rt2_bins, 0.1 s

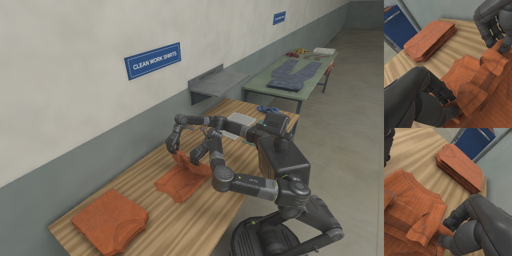R 607 -272 167, 0 0 -100, 65 76 0, 4, tips 14 32 125, 21 51 126, 4 51 125, -13 48 122, -27 49 110. L 482 -167 168, 9 -19 -98, -91 -42 0, 4, tips 16 -32 125, 22 -51 126, 4 -51 126, -12 -48 122, -28 -48 109. Base. Camera 511 855 1045, -2 -85 -53, -100 5 -5

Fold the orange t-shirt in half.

0 126 126 128 128 128 128 255 128 128 128 128 128 128 128 128 128 128 128 128 128 128 128 126 126 128 128 128 128 255 128 128 128 128 128 128 128 128 128 128 128 128 128 128 128 130 130 128
